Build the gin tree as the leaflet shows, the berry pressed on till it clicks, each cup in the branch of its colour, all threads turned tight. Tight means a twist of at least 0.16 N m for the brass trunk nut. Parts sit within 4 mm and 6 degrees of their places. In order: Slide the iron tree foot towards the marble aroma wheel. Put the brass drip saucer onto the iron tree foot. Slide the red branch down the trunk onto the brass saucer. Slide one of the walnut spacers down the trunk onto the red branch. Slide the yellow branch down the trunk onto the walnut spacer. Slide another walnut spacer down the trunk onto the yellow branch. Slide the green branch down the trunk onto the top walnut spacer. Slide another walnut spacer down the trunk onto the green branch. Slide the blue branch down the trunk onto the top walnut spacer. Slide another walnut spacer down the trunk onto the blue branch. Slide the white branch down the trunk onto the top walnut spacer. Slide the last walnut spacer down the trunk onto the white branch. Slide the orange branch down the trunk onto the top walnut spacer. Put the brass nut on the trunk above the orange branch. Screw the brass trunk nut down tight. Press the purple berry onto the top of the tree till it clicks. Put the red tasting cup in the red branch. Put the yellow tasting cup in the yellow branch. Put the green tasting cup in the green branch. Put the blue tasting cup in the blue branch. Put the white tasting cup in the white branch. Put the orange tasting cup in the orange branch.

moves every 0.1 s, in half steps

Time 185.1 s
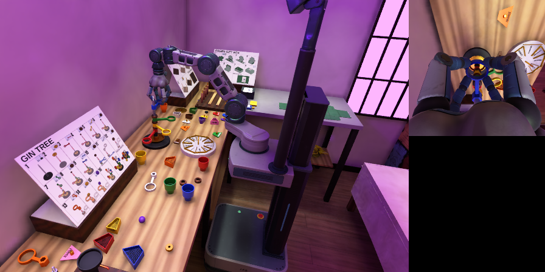C531 R441642585500600500551500414044t500469656i531500656m500532657r469500656e510578563

R500544500
R500528500
R500518500
R500514500
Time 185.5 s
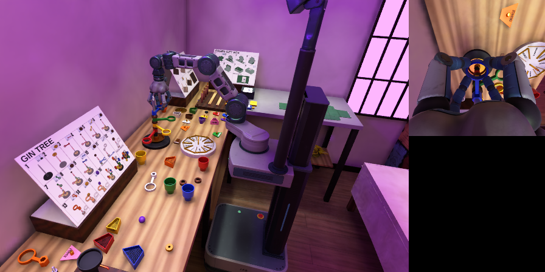C531 R441649585500600500551500414044t500469656i531500656m500532657r469500656e510579564

R500508500
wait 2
Rt500511496i482500492m500481492r518500493
Rt500499500i501500500m500499500r501500500
Rt500498500i502500500m500502500r498500500
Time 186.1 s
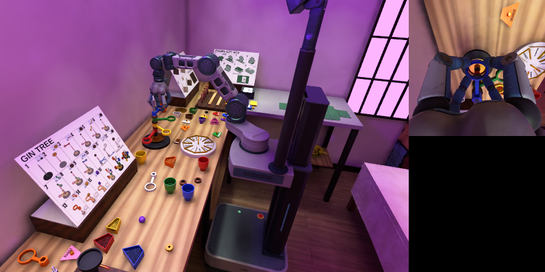C531 R441650585499600500551500414045t500468656i532500657m500533657r468500656e511579564

Rt500496500i504500500m500504500r496500500
Rt500492500i508500500m500508500r492500500
Rt500491500i508500500m500509500r490500500
Rt500494501m500506501r493500501
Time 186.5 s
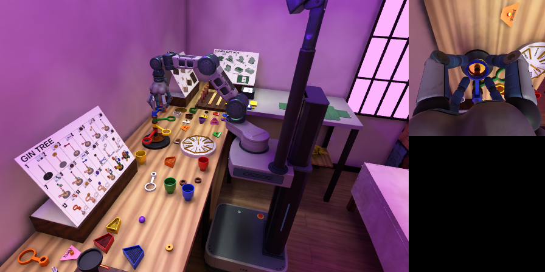C531 R441650585499600500551500414057t500462656i538500657m500538657r463500657e510579564

hold
R500492500t500499501
R500476500
R519460497
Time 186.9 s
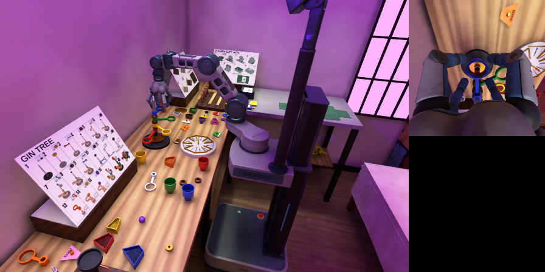C531 R441649585500600500551500414066t500458657i542500657m500543658r457500657e511578563

R551448491
R582450484
R605462476
R606484457499498497500
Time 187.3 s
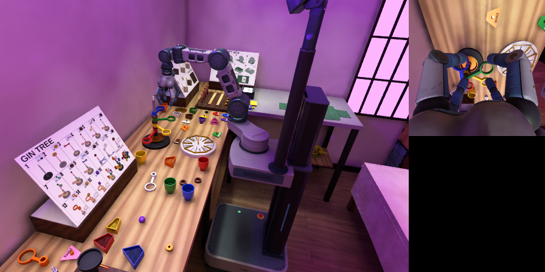C531 R457638581499600501551501414066t500458657i542500657m500543658r457500657e527570561

R597502434
R580516412
R564524399499498497500
R551530393
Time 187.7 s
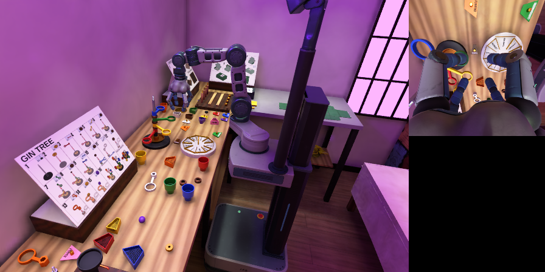C531 R474641565499600501552501414066t500458657i542500657m500543658r457500657e545564556

R541536389498496499500
R536540387
R532540386
R528540386499498497500
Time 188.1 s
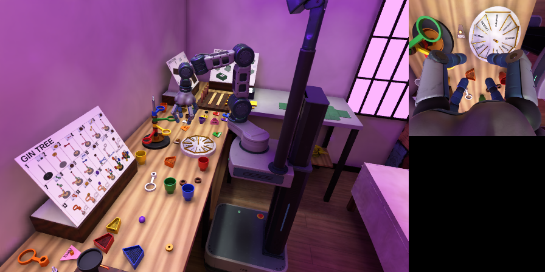C531 R482649541499600501553501415066t500458657i542500657m500543658r457500657e551563552

R525542387499496497500
R527542388498496499500
R529542389498496499500
R530544391
